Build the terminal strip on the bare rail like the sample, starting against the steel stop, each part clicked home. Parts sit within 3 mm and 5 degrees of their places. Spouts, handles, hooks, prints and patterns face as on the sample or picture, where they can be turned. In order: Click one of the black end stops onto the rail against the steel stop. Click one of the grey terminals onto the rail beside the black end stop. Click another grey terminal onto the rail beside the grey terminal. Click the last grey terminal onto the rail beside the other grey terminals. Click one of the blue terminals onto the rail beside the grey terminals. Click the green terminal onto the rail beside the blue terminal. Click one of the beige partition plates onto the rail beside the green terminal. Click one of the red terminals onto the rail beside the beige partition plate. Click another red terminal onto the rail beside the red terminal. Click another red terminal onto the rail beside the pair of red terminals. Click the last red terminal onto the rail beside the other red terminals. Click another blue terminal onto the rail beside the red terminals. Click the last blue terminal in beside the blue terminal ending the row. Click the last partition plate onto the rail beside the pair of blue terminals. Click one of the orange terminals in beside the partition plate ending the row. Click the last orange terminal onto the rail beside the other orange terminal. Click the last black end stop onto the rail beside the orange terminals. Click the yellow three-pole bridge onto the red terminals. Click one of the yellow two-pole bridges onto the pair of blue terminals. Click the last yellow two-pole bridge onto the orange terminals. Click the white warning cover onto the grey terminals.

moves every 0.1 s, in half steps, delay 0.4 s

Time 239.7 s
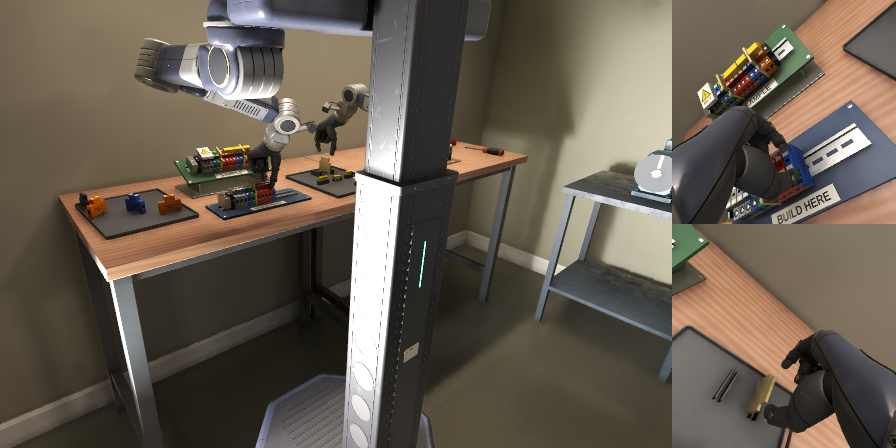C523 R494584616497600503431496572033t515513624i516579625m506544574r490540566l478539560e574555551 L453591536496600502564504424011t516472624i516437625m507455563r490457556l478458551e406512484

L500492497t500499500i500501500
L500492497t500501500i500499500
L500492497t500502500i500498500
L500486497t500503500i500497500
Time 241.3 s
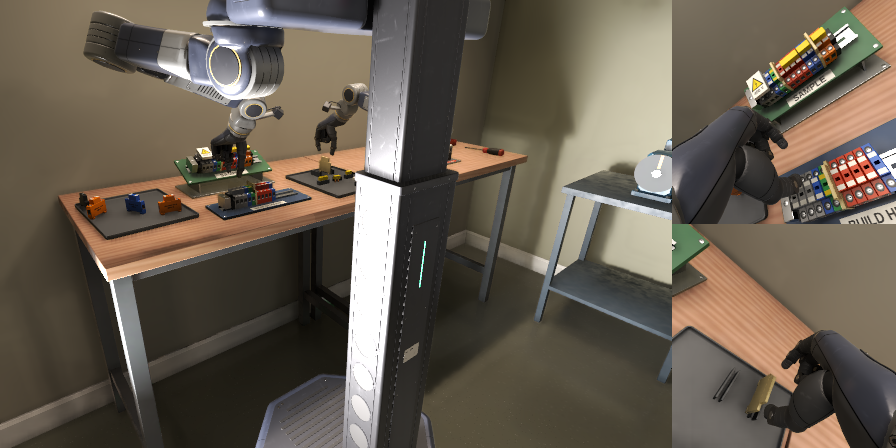C523 R494583616497600503431496572033t515513624i516579625m506544574r490540566l478539560e574555551 L428581527496600502571504430022t515479624i515427625m506457573r490459563l479461559e393501463

L402498464500478500500e496484439
L403498462500480500500r500501501e499486444
L403498462500480500500e499492444
L407500464500484500500e502494454
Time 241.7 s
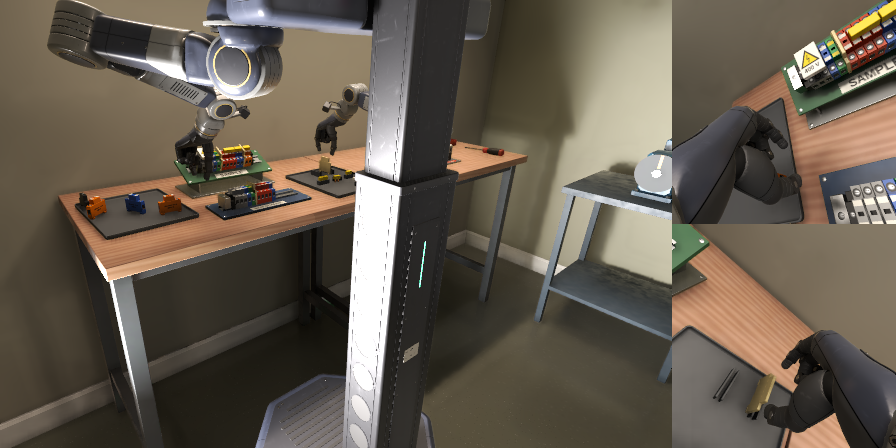C523 R494583616497600503431496572033t515513624i516579625m506544574r490540566l478539560e574555551 L407581519496600502582504443022t515479624i515427625m506457574r490459565l479461559e389499446

L413502466500488500500e503496457
L426506469500490500500e503502467
L442512477502492501500e500510480
L462516484e500510490
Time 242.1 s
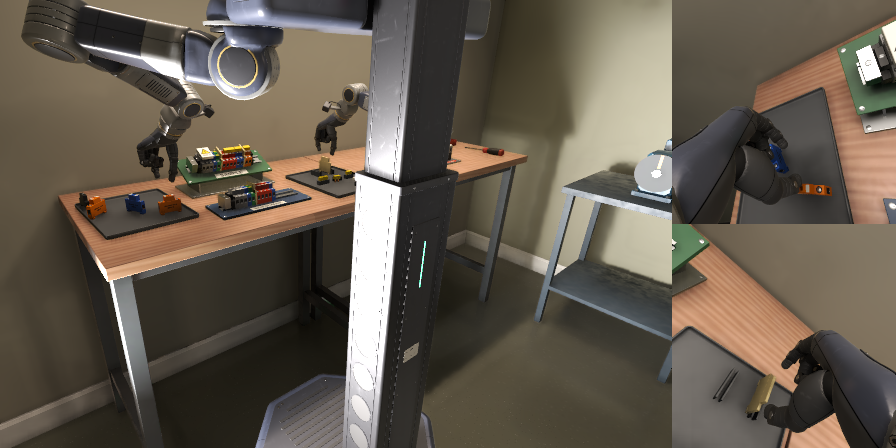C523 R494583616497600503431496572033t515513624i516579625m506544574r490540566l478539560e574555551 L385581511497600501590503456022t515479624i515427625m506457574r490460566l479461559e388496432

L482516491
L495512496
hold
hold
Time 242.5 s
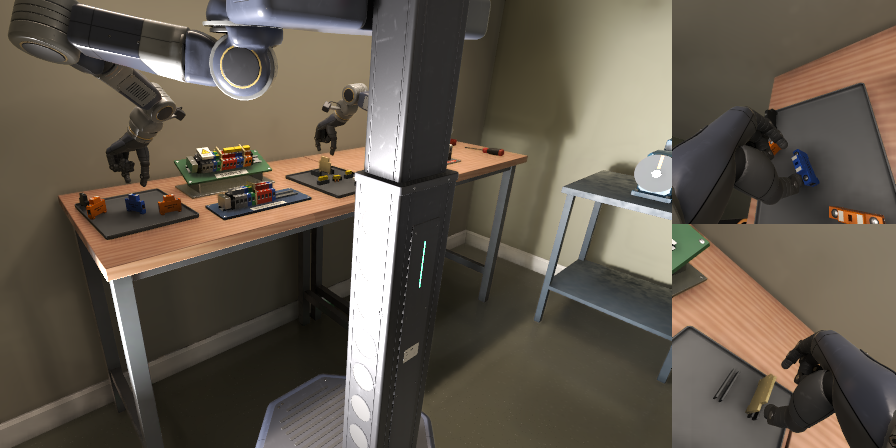C523 R494583616497600503431496572033t515513624i516579625m506544574r490540566l478539560e574555551 L370583505497600501592503462022t515479624i515427625m506457574r490460566l479461559e388496425

hold
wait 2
L503500500
hold
hold
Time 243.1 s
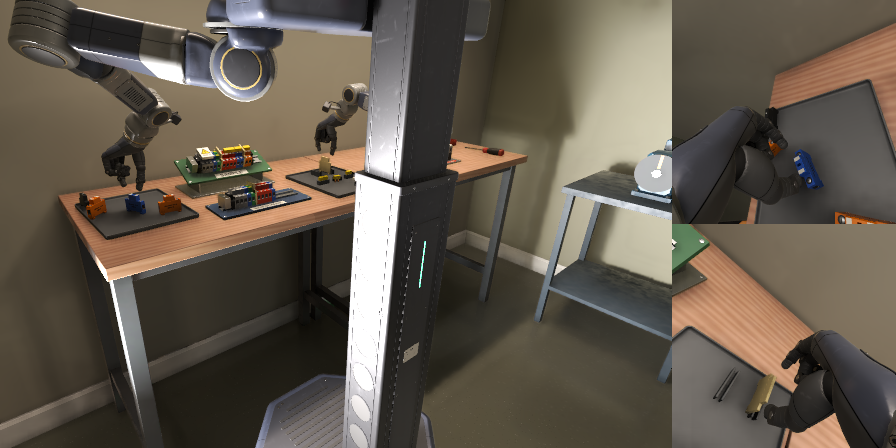C523 R494583616497600503431496572033t515513624i516579625m506544574r490540566l478539560e574555551 L369585505496600501592504462022t515479624i515427625m506457574r490460566l479461559e388497424

hold
L501506498
L501516498
L501524498
L501528498t500496500i500504500
L501522498t500495500i500505500
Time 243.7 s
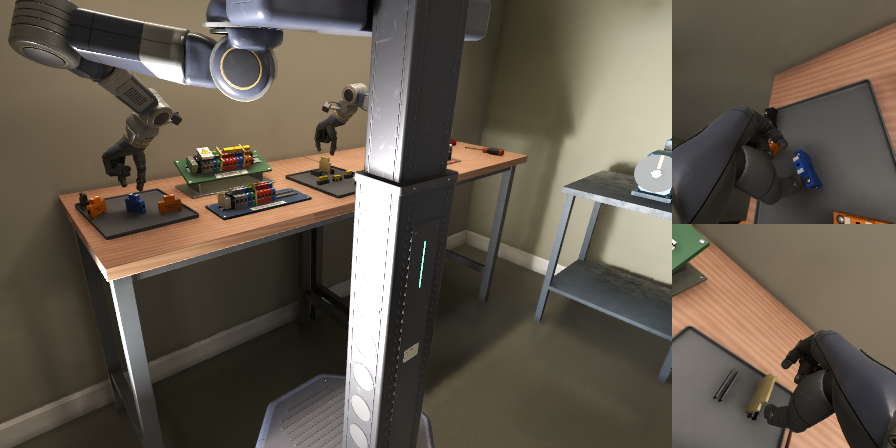C523 R494583616497600503431496572033t515513624i516579625m506544574r490540566l478539560e574555551 L369585505496600501592504462022t515479624i515427625m506457574r490460566l479461559e388498424

L501512498t500495500i500505500
L501504498t500496500i500505500
Li500503499
L501500498t501491498i501510498m500500498r500499498l500500499
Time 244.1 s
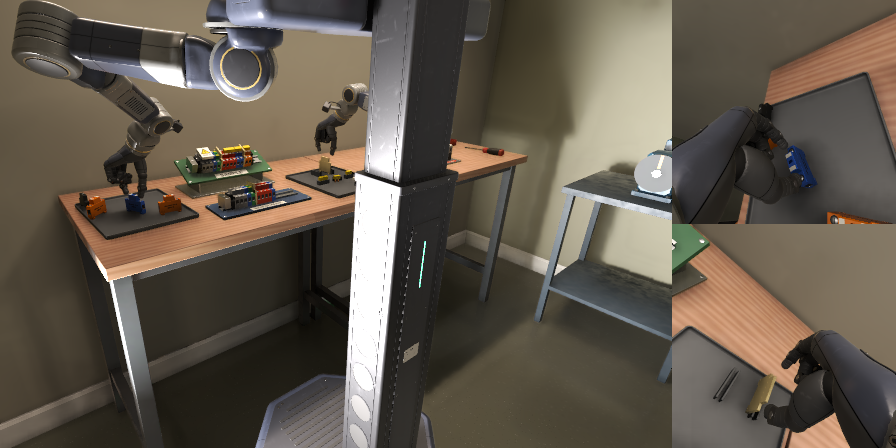C523 R494583616497600503431496572033t515513624i516579625m506544574r490540566l478539560e574555551 L369591505497600501592504462020t515477624i515429626m506457574r490460566l479461559e388502425

Lt500497499i500504499m500499500r499500500l499500500
L501498498t500490497i501510497m500500498r500500498l500500499
L501488498t501483495i502518495m500500497r500500497l501500497
L501472498t502479493i503520493e502476504
L501446498t502480494m500500497r500500497e505456496
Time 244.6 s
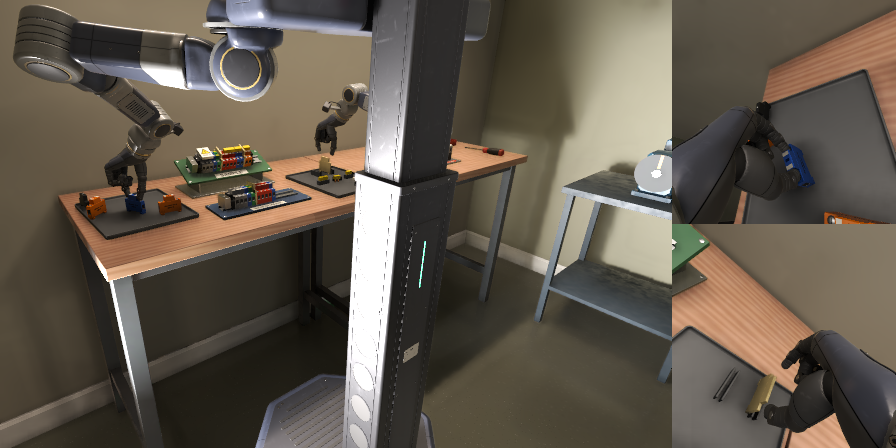C523 R494583616497600503431496572033t515513624i516579625m506544574r490540566l478539560e574555551 L369592505496600501592504462012t515472624i516434625m506457574r490460566l479461559e388503425

L503426500t502481494i503518494m500500497r500500497l500500498e508452489
L512414501t502482495i503517495m500500497l500500498e508472476
L525410506501502498500t501484496i502515496m500500497r500500497l500499498e505498474
L550430517500504497500t501486496i502513496m500500497r500499497l500499498e499506494
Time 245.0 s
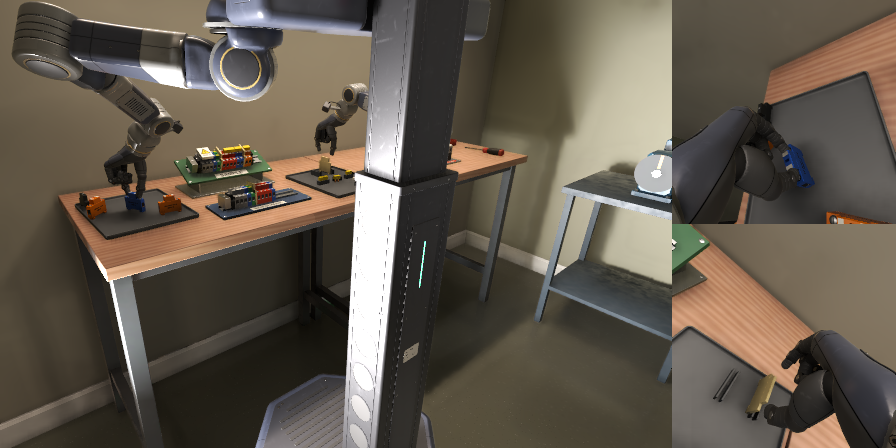C523 R494583616497600503431496572033t515513624i516579625m506544574r490540566l478539560e574555551 L369589505496600501592504462010t515472624i515436625m506456571r490460563l479461557e388501425

L575454527498506499500t501490498i502511497m500500497l500499498e493518522
L592476534500510500500t501493499i502508498m500500497r500499498l500499498e492522544
L599492538500514500500t501495499i501506499m500499498r499499499e492514557
L601498539500516500500t501496499i500504499m500499500r499498500l500499500e493506562
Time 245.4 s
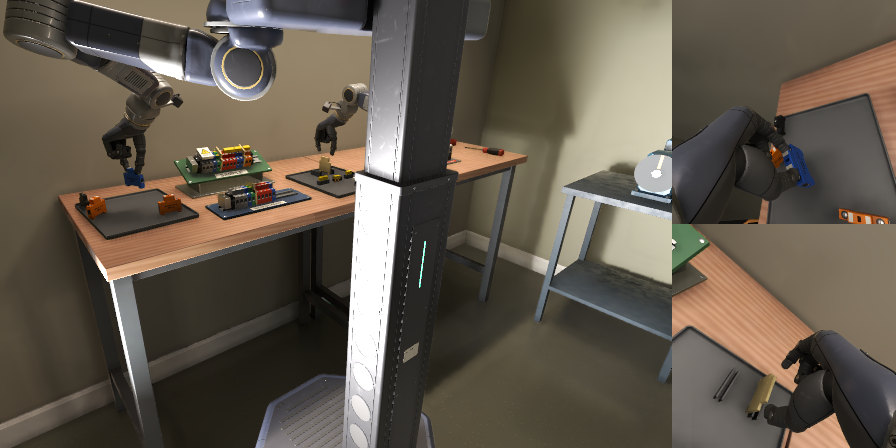C523 R494583616497600503431496572033t515513624i516579625m506544574r490540566l478539560e574555551 L372572506497600502592504462010t515471624i515436625m507456567r490460560l479461554e389495420

L601500536500520500500t500496499i499503499m500500503r500499501l500500501e498504569
L601500536500522500500t500497499i500502499m500501504r500500503l500501502e501504571
L601500536500522500500t500498499m500501504r500501503l501501503e505506576
L601500536500524500500t500497499m500500503r500501503l501501503e509508577
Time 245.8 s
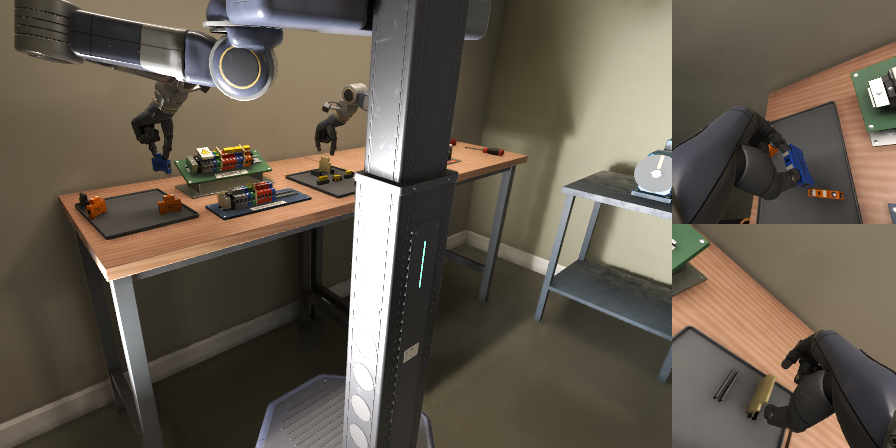C523 R494583616497600503431496572033t515513624i516579625m506544574r490540566l478539560e574555551 L390565513497600501589503455012t515472625i516436626m507456563r490459557l479459552e388497428

L601498536501524498500t500493498i501507498e517506580
L601498536501522498500t501487497i502512497m500499500r500500499l500500499e525508586
L601498536500518500500t502481495i503519494m500499498r500499498e528506589
L601500536500516500500t502479494i503520493m500500497r500500497l500499498e537508591
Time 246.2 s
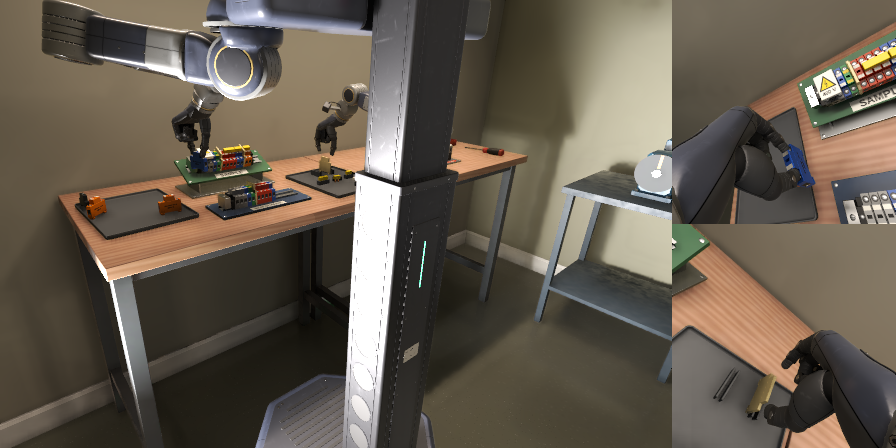C523 R494583616497600503431496572033t515513624i516579625m506544574r490540566l478539560e574555551 L412566521497600502581504442012t515473624i515434625m507457567r490458560l478460554e388498443

L598504536500514500500t502481494m500500497r500499497l500499498e545512589
L590520533501510498500t501483495i502517494m500500497l500499498e552522584
L577538528501506498500t501486496i502515495r500499498l500499498e550530573
L549558515t501488497i502513497m500499498e535540549
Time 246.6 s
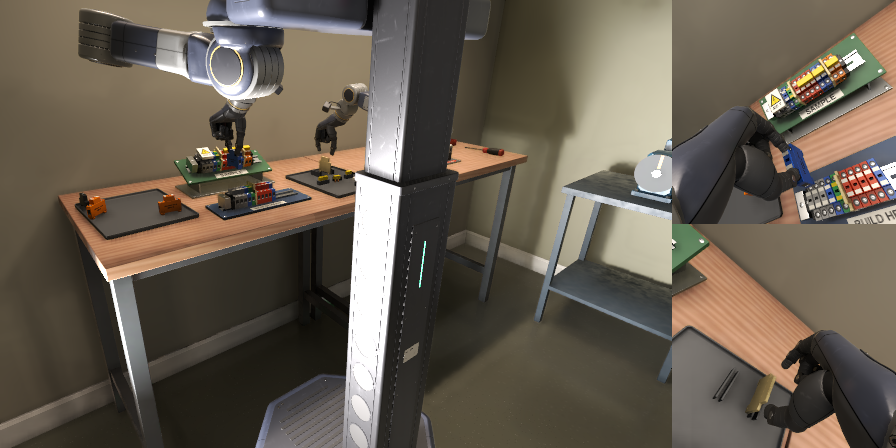C523 R494583616497600503431496572033t515513624i516579625m506544574r490540566l478539560e574555551 L434566530497600502570504429011t515471624i516436625m507456568r490459560l479460554e393500462

L524572505t501489497i502511497r499499499e521542528
L506570499t501490497
L500558497t501493498i501509497
L500538497t501494499i501507498
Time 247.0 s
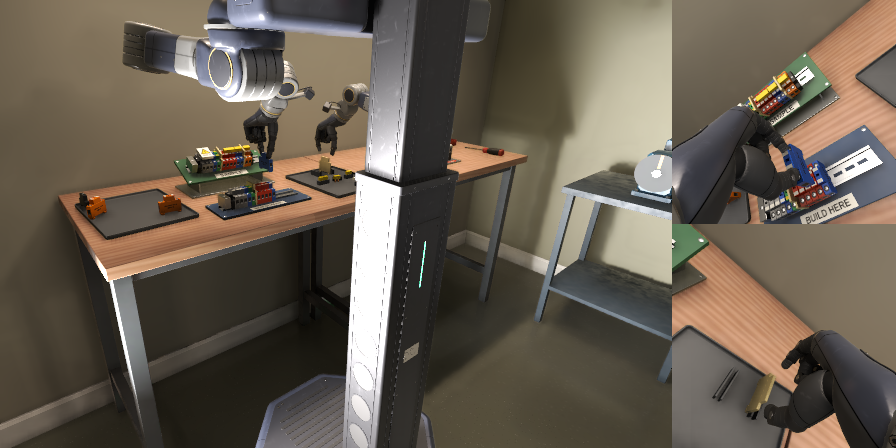C523 R494583616497600503431496572033t515513624i516579625m506544574r490540566l478539560e574555551 L454570537498600502565503424011t515471624i515436625m507456564r490458557l478459552e404504481

L501524496t501493498m500500501
L500510497t501488497i501510497
L500502497t501486497i501512497
Lt501484496i502514496m500500499
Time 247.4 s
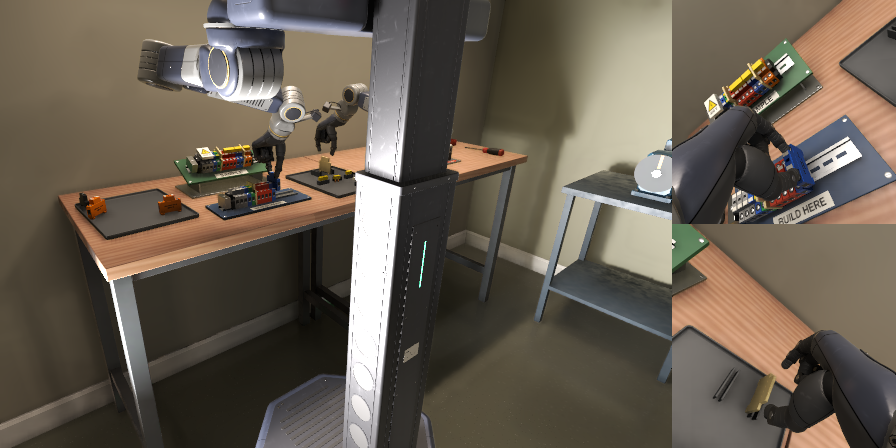C523 R494583616497600503431496572033t515513624i516579625m506544574r490540566l478539560e574555551 L457585539498600503565503424012t515472624i516436625m507455563r489457556l478458551e407513484

Lt501485496
Lt501488497i502513496
Lt501491498i501510497
Lt501493498i501508498
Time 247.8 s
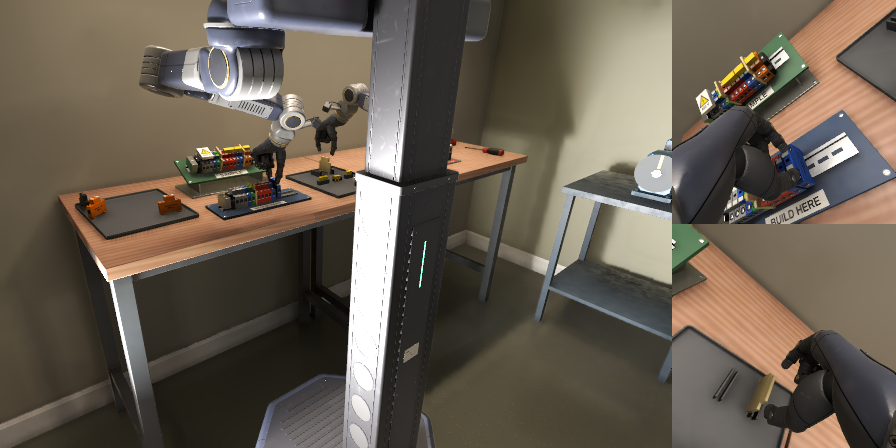C523 R494583616497600503431496572033t515513624i516579625m506544574r490540566l478539560e574555551 L457588538498600503565503424012t515472624i515436625m507455564r489457556l478458551e407515485

L498498496t501494498i501507498m500500501
Lt500495499i501506499
Lt500493499m500501502r500501501l501500501
Lt500489497i501510497r500500501
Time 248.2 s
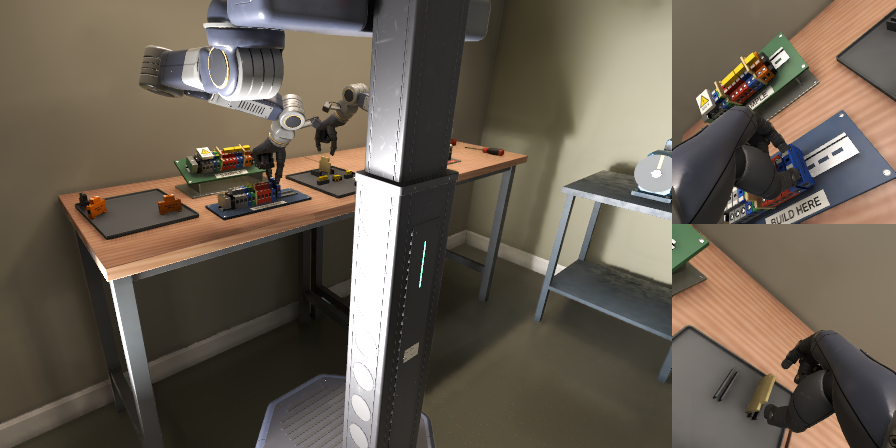C523 R494583616497600503431496572033t515513624i516579625m506544574r490540566l478539560e574555551 L457588538498600503565503424011t515472624i515436625m507455563r489457556l478458551e407515485

Lt500490497i501509497m499500500
L500500497499502502500t501494498i501506498
L495502496500502503500t501494499
L495504496t501490498i501510498m500500501
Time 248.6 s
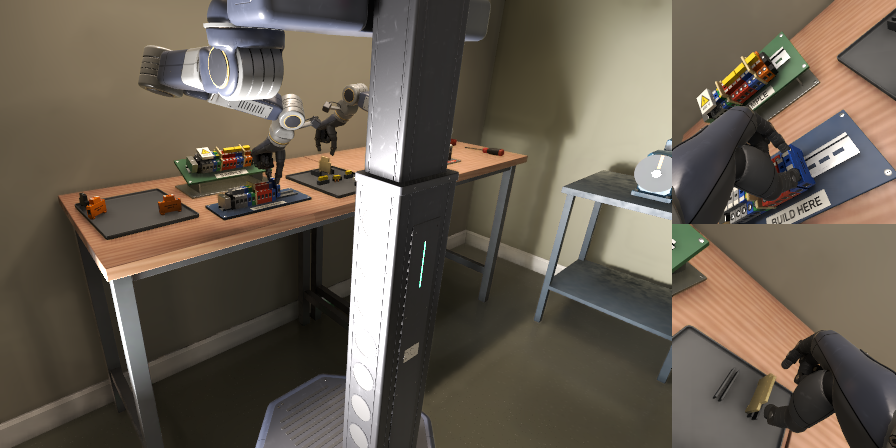C523 R494583616497600503431496572033t515513624i516579625m506544574r490540566l478539560e574555551 L457588538498600503565503424012t515472624i515435625m507455564r489457557l478458551e407515484

L496504495t501484496i502516496
L498506496t502481494i503518494m501500500r500500499l500500499
L498508496t501485496i502515495
L498514496t501490498i502511497m500499499e503500502
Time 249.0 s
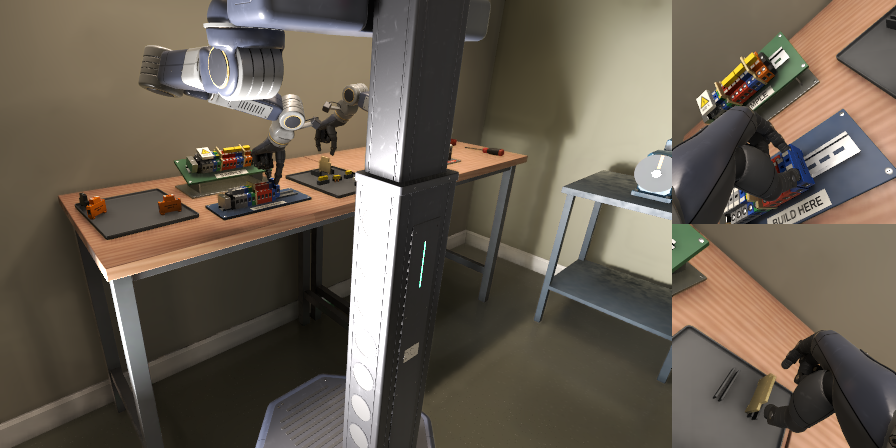C523 R494583616497600503431496572033t515513624i516579625m506544574r490540566l478539560e574555551 L456588538497600503564504423012t515472624i515435625m506455564r490457557l478458552e407515484

L500522497t500492498i501508498
L500530497t500494498i501507498
L496540495t501494499i501506499m500501500
L495546496t502491499i502509498m500501501
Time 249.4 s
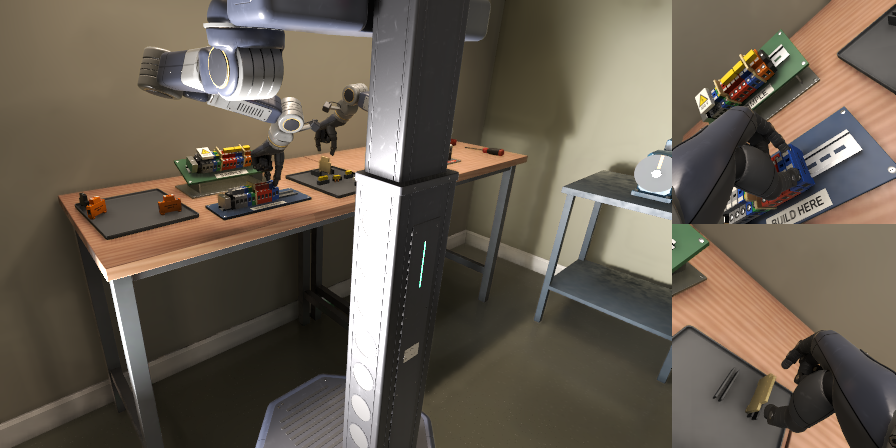C523 R494583616497600503431496572033t515513624i516579625m506544574r490540566l478539560e574555551 L456590538497600503564504423011t515471624i515436625m507455564r490457557l478458552e407516484

L495546496t502485497i502516495l500500501
L495536496t503480495i504521493
L495520496m500500499l501500500
L495506496l501500499e500494503
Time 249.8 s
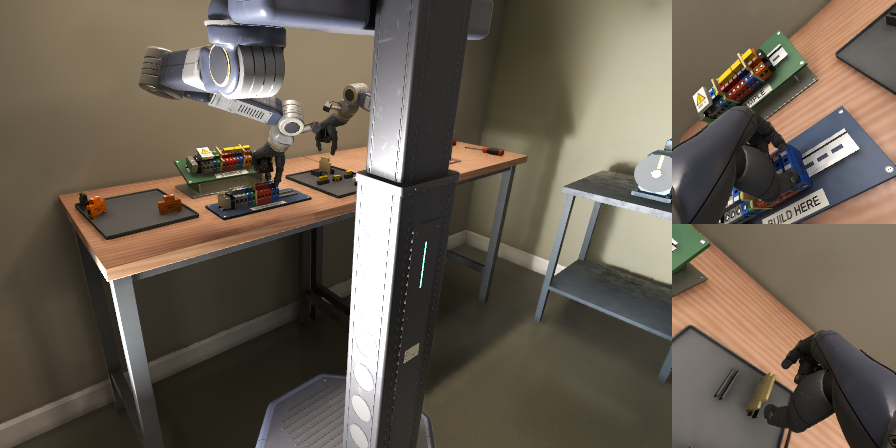C523 R494583615497600503431496572033t515513624i516579625m506544574r490540566l478539560e574555551 L456591538497600504564505423012t514471623i515435625m507455563r490457557l478458551e407516484

L497494498m500499499
L498490496
Lt501481494i501517494r500499499
Lt500484495i500514495
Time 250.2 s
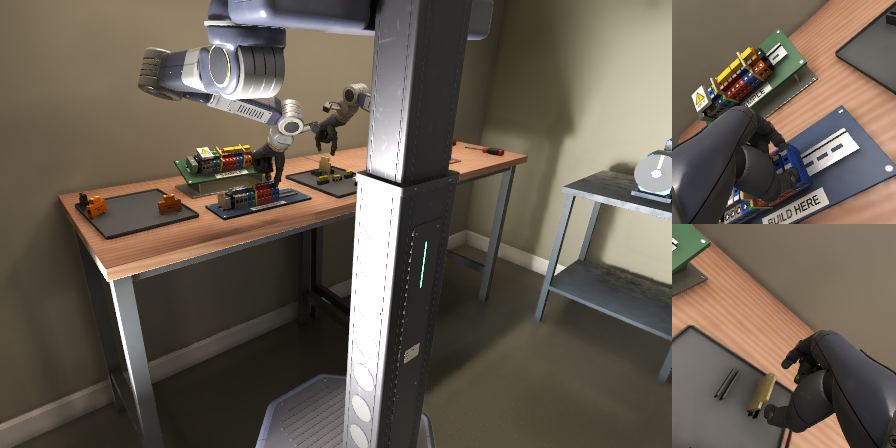C523 R494583615497600503431496572033t515513624i516579625m506544574r490540566l478539560e574555551 L456591538498600503564504423011t515471623i516436625m507456564r490457557l478458552e407516484

Lt500487497i500511497
L500494497t500490498i501509498
R500502497 Lt500495499i501505499
R498510496 L500494497t501500500i500501500
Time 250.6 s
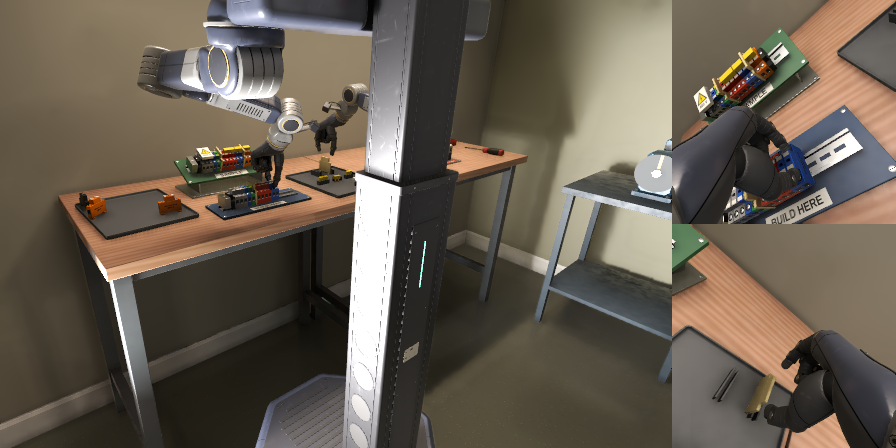C523 R494583616497600503431496572033t515513624i516579625m506544574r490540566l478539560e574555551 L455590538497600502564504423011t516472624i517437625m507455563r490457556l478458551e407515484

R499520494 L500492497t500501500i500499500
R501526496 L500492497t500502499i500498499
R500524497t500505500i499495500 L500494497t500503499i500497499
R500516497 Lt500506500i500493500m500501503r500501502l500501501
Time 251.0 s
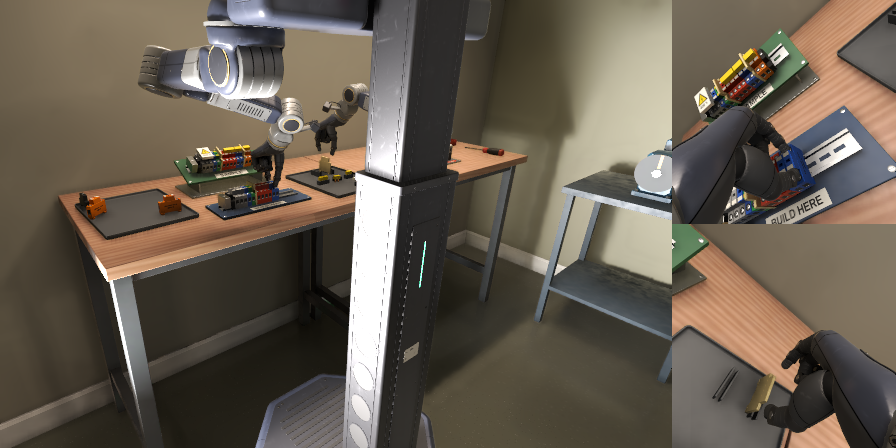C523 R494584616497600503431496572033t515513624i516579625m506544574r490540566l478539560e574555551 L456590538497600503564504423012t515472624i516436626m507455563r490457556l478458551e407515484

R500508497t501505500i500495500 Lt500504500m500501506r500502506l501503503
Rt500504500i500496500 Lr500501504l500502505
R500500497t500501500i500499500 Lm500500506r500503504
Rt500505499i500494499 Lm500500505r500502504l500500502
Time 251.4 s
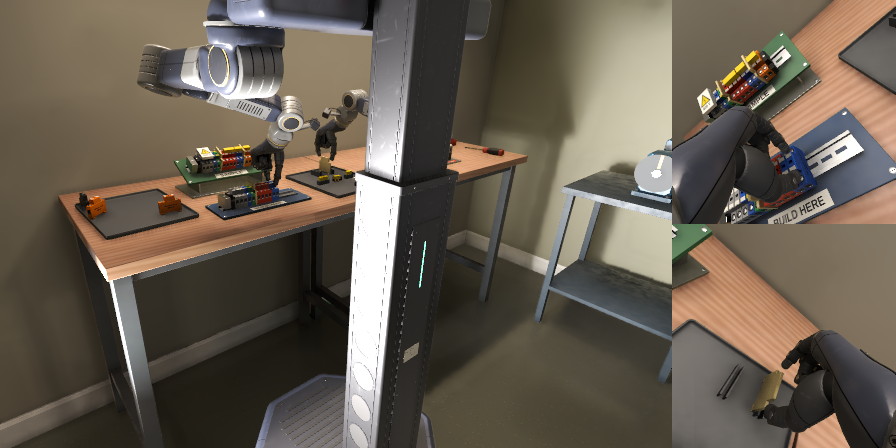C523 R494589615497600503431496572032t515514624i515578625m506544574r490540566l478539560e573557549 L455589538497600503564504423016t516475624i516434625m507455563r490457556l478458551e407514484

Rt501513498i502487498m500500497r500500497l501501498 Li499499500m500501505l501500502
Rt501519496i502480495
Rt501519496i502481495m500500497r500500497l501501497 Lr500500502l500500502
Rm500500497r500500497 Ll500500502e494534488
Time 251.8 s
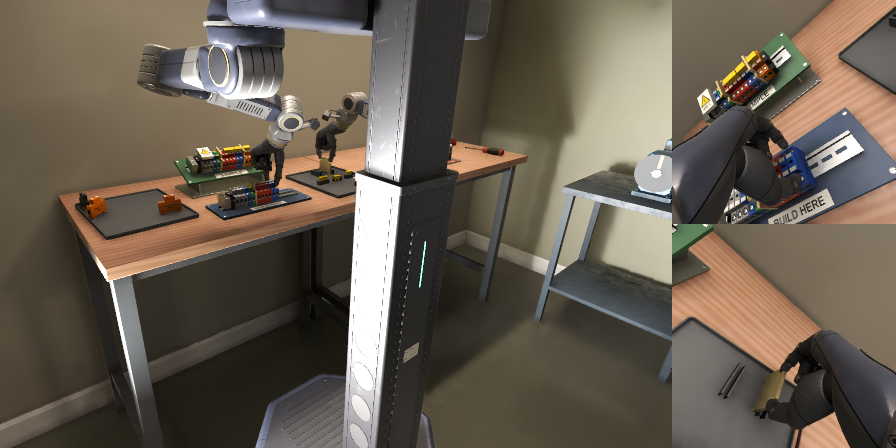C523 R494590616497600503431496572024t515519624i515574625m506543574r490540566l478539560e573558549 L455589538497600503564504423022t515479624i516428626m507456569r490459561l478461555e407514484

Rt501515497i502485497m500500497l500500498 Lr500499501e491574473
Rt501512498i501488498m500500497r500500497l500500498 Lr500499501l501500501e494586468
Rt501510498i501490498m500500497l500500498 Le501582468
Rt501508499i501493499m500500497r500501497l500501498 Le510584467
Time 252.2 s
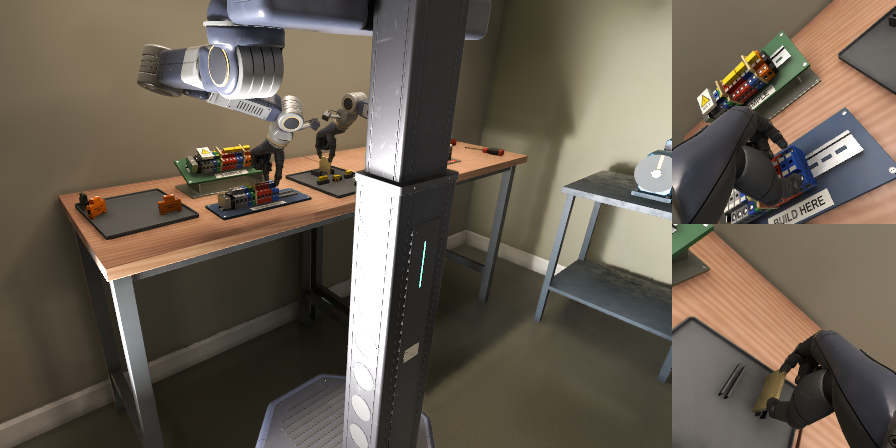C523 R494590615497600503431496572021t515521624i515571625m506543571r490540563l479540557e573558548 L456589538497600503564504423022t515479624i515427626m507457574r490460565l479461557e407514484

Rt501506499i501494499l500501498 Le515582466
Rt501504499i501496499m500501499 Le523580467
Rt500503499m500501501r500501501l501500500 Le528578466
Rt500503500i501497500m500500503r500500502l500499502 Le535574467
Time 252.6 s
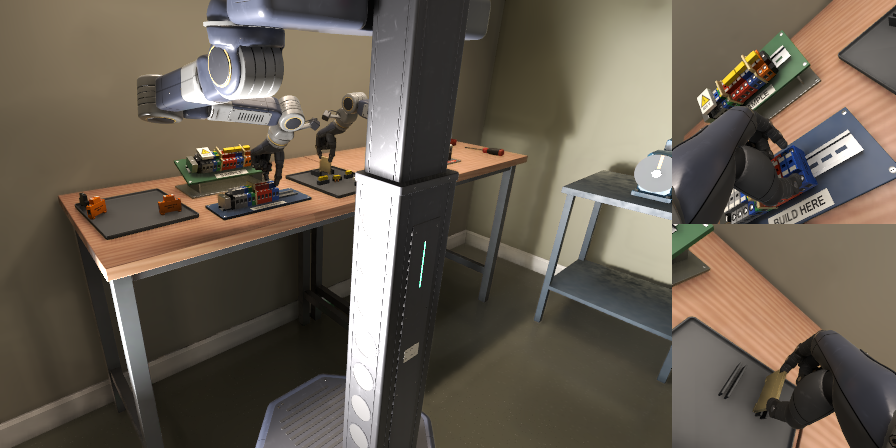C523 R494590615497600503431496572021t515521624i515571625m506544567r490540560l479540555e573558549 L455589538497600503564504423022t515479624i515427626m507457574r490460566l479461559e406531478

Rt500507499i501494499 Le540568467
Rt501512498i501489498m500500501l500500501 Le545564471
Rt501514497i501487497m500500498r500501498l500501499 Le549560472
R500496497t501512498i501489498m500500497l501501498 L501498498e548552476
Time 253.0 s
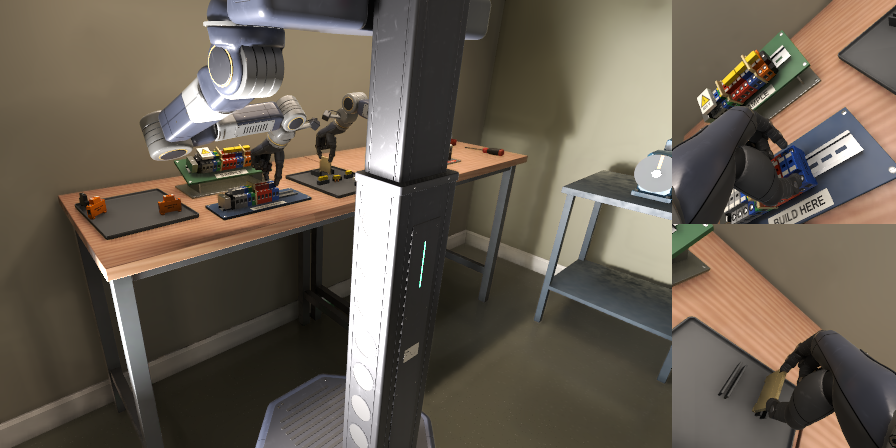C523 R494590615497600503431496572023t515520624i515572625m506544565r490541558l479541553e573558549 L456589538497600503564504423022t515479624i515427626m507457574r490460566l479461559e410549471

R500488497t500510498i501490498m500500497r500501497 L501488498e530526490
R498476496t500508499i501491499m500501498l500501498 L498478496
R496466489t500507499i501493499 L487470490500506500500
R489462474t501506499 L475468484500512500500
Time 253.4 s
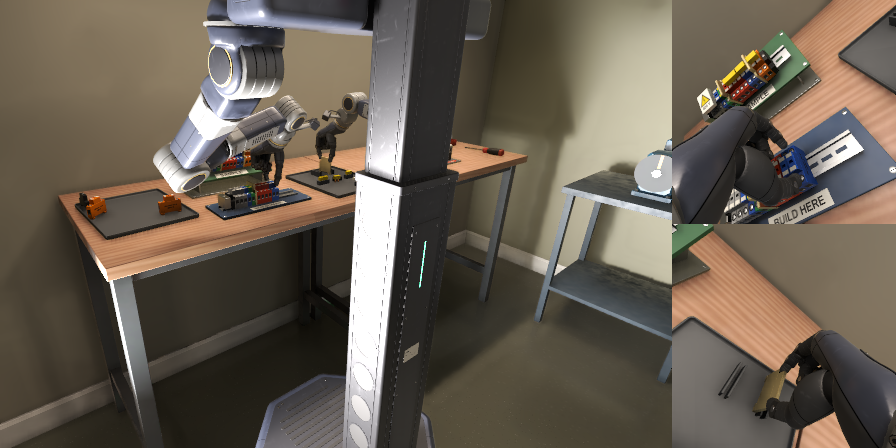C523 R494590615497600503431496572022t515521624i515571625m506544567r490541560l478540554e573558549 L455589538497600503564504423022t515479624i515427626m507457574r490460566l479461559e420563464

R477466450t501504500i501495499m500500501r500500501l501499501e499496504 L460474477500522500500
R465476426t500503500i500496499m500499503r500500502l501499502e497506498 L452484474500532500500
R460488410498502499500t500503500i500497500m500499504r500499503l501499503e489516492 L450492470500536500500
R458496406t500503500i500498500m500499504r500499503l500499503e483520490 L450494470501538498500
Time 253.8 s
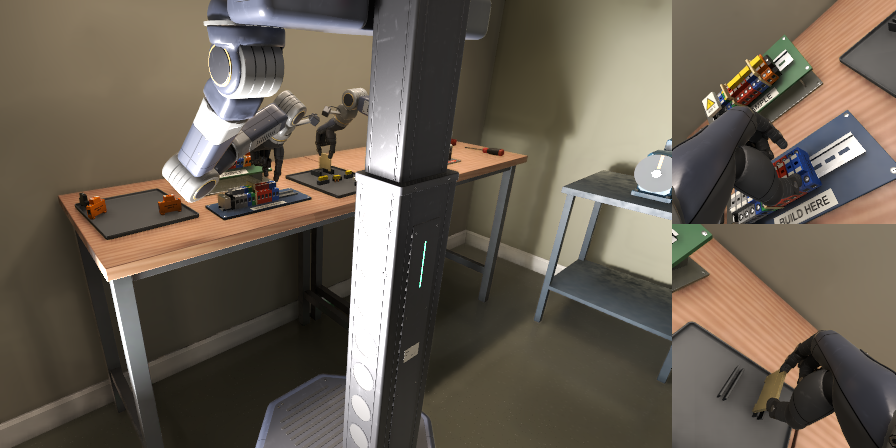C523 R493586615497600503431496572022t515521624i515571626m506545564r490542557l478542552e573557550 L455585537497600503562504422022t515479624i515427626m507457574r490460566l479461559e423566462

R458500406500502500500m500500503r500499503e478522489 L451496473501540498500
R457500407500502500500i500498499m500500503l500499502e473522492 L451500473500540500500
R457498407500504500500t500502499r500500502e467518497 L449500471500538500500
R457498405500504500500m500500502l500500502 L449498471500538500500
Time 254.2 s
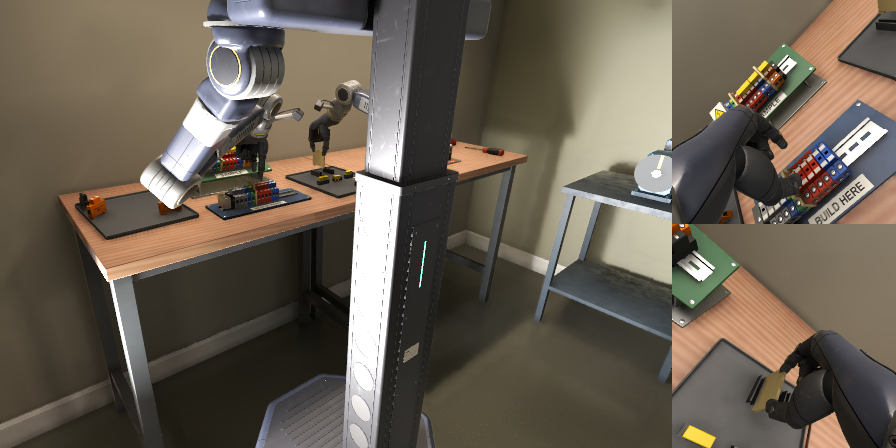C523 R487581601497600503431496572023t515520625i515571625m506544566r490542559l479541554e573558549 L445581532497600503545504411022t515479624i515427626m507457574r490460566l479461559e416566450

R457500405498504499500r500500502 L449498471500538500500
R458500406t500507499i501493499r499500501 L451500473500540500500e477470450
R457498407500502500500t501513498i502488498m500500499r499500499l501500499 L451500473500540500500
R459500409500502500500t501519496i502481496m500500497r500500497l501501498e438508509 L451500473499540502500
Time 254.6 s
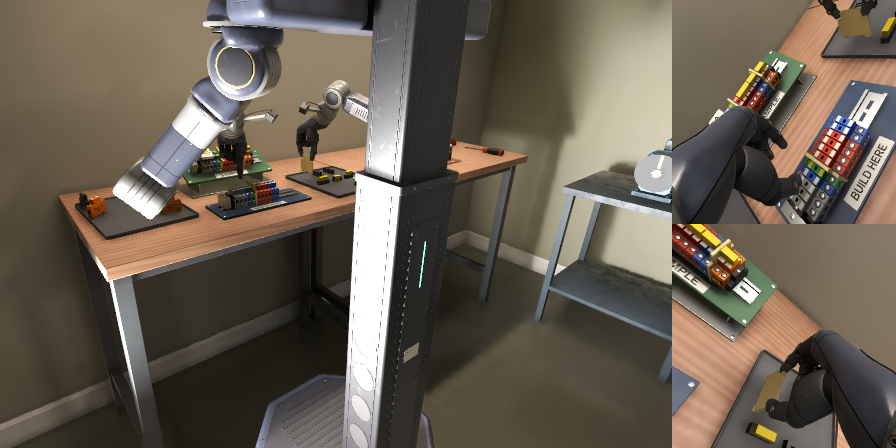C523 R477581581497600503433496574023t515520625i515572625m506544570r490541562l479539556e567563547 L434581527499600504516504401022t515479624i515427626m507457574r490460566l479461559e411564433

R462502414500502500500t501519496i502481495e437506507 L451500473500540500500
R465506421500502500500t501516497i502484496m500500497r500500497l500500498e440506500 L452498474500538500500
R471514435t501512498i502488498m500500497r500500497l500500498e452506494 L452498474500538500500
R482518454t500509499i501492499m500500497l500500498e472508491 L452500474500540500500
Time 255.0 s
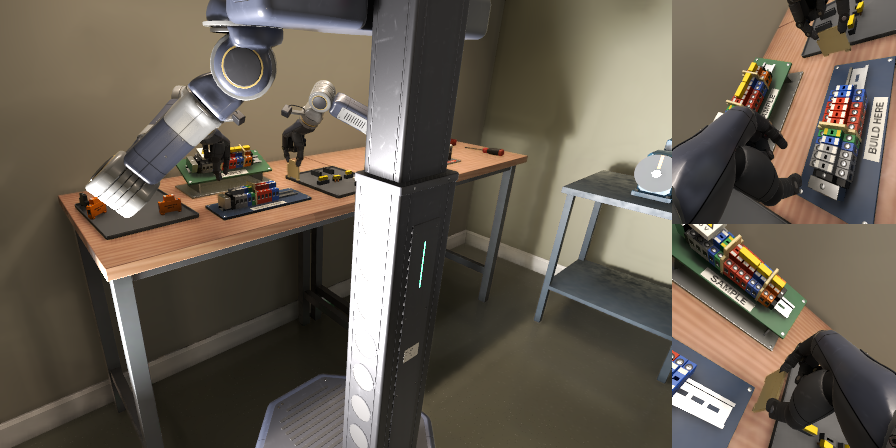C523 R468581560498600503435496576022t515521624i515571625m506543571r490541563l478540557e556566547 L423581521500600504487504401022t515479624i515427626m507457574r490460566l479461559e407558422

R492518474t500507499i500494499m500500497r500501498l500501498e489508492 L452498474500540500500
R499516492t500505499i500495499m500501499e502506494 L454498475500540500500
R501510498t501504499i501496499m500501501r500501500e505502496 L454500475500540500500
Rt501503499i501497499m500500503r500500502l501499501 L454504475499538502500
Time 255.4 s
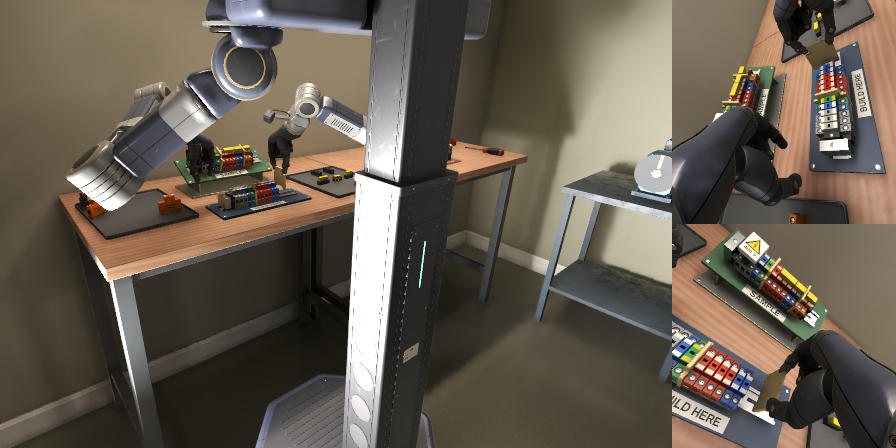C523 R460582543498600503436496577021t515521624i515570625m506544567r490541560l479540555e544568547 L412581515501600503459504409022t515479624i515427626m507457574r490460566l479461559e404553417

Rt500503500m500500504r500500503l501499502 L456510475499532502500
Rt500505499i500496499l501499503 L461514478500524500500
R503498500t501510499i501491499l500500501 L475516486500514500500
Rt501515497i501486497m500500498r500500499l500500499 L492516494
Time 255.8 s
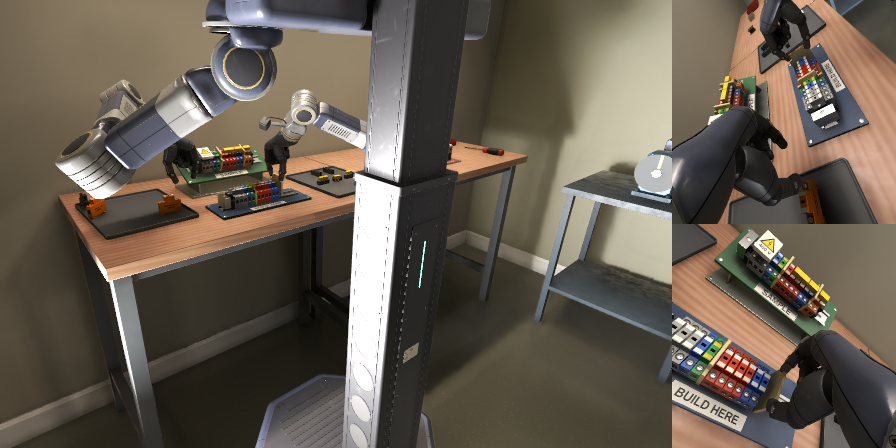C523 R458586540498600503436496577023t515520624i515571626m506544565r490542558l478541553e543569545 L401581510503600503434504425022t515479624i515427626m507457574r490460566l479461559e400548419

Rt501516497i502485497m500500497r500500497l500500498 L500510497
Rt501512498i502487497l500501498
Rt500509498i501491498m500500497r499501497l500501498
Rt500506499i500493499m500501498
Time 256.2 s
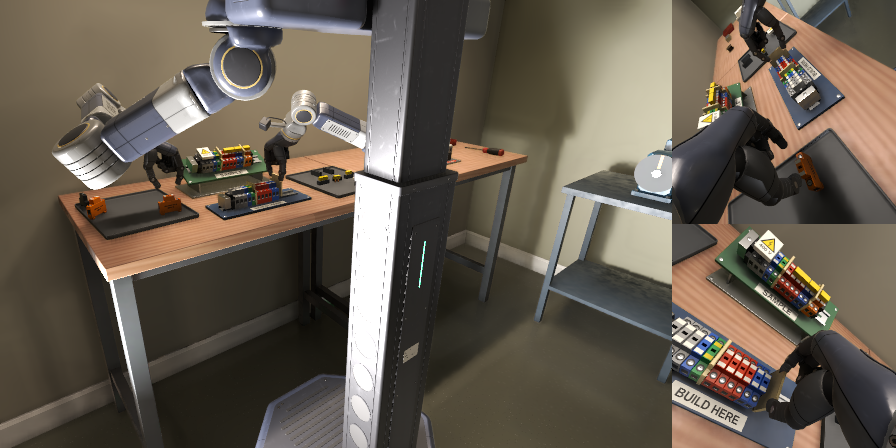C523 R458586540498600503436497576023t515520624i515571625m506544569r490542561l479540555e543569545 L392584505503600503421504438022t515479624i515427626m507457574r490460566l479461559e398546422

Rt500505499i500495499m500500499r500501499
Ri501496499m500500501r500500501l500500501
R504500501t500504500m500499503r500499502 L504498501
Rr500499503l501499502 L506498502
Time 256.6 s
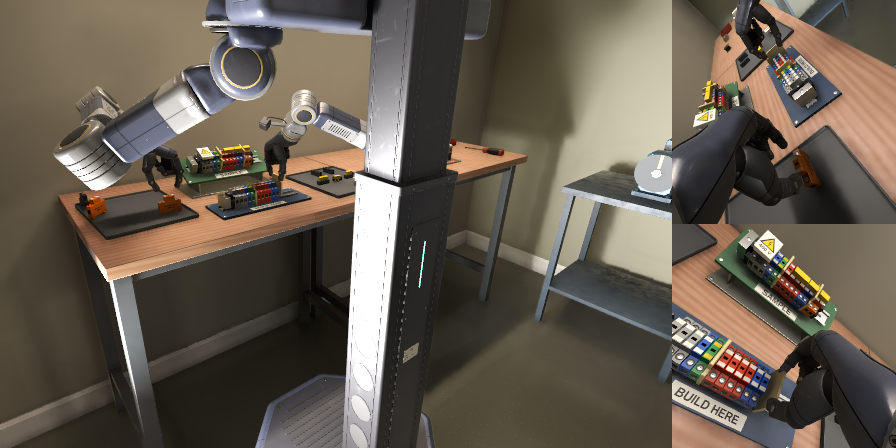C523 R459586540498600503436497576022t515521624i515571625m506544565r490542558l478541553e543569545 L392585505503600502421504439022t515479624i515427626m507457574r490460566l479461559e398546422

Rt501509499i501491499
R503500500t501513498i501488498m500501499r500501499l501500500
Ri501489498m500501498l500501498
Rt501509498i501491498m500500497r500501497
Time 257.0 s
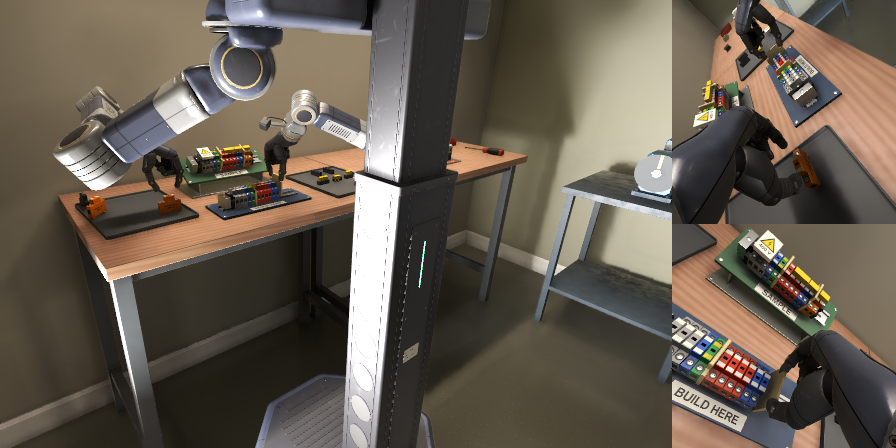C523 R459586540498600503436497576023t515520624i515572625m506544565r490542558l478541553e543569545 L392585505503600502421504439022t515479624i515427626m507457574r490460566l479461559e398546422

R500500497500502500500t501506499i501494499m500500499
R494502495498504499500t500505499i500496499m500500501r500500501l500500501
R494504495t500504500i500497500m500500503r500499502l501499502
R497504498498502499500t500503500m500499503r500499503l501499503
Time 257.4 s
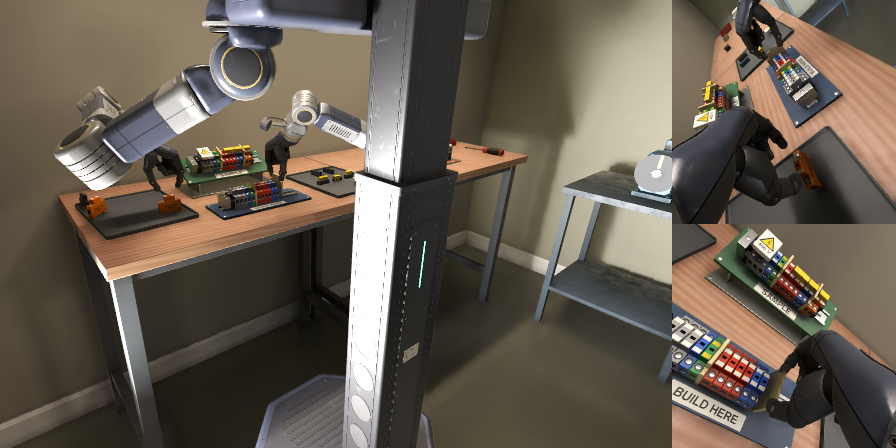C523 R459586540498600503436496576022t515521625i515571625m506545566r490542559l479541553e543569545 L392585505503600502421504439022t515479624i515427626m507457574r490460566l479461559e398546422

R500508497m500499503r500499503
R501510498i500497499m500500503l500499502
R501514498r500500502
R501522498t500503499m500500502r500500502l500500502
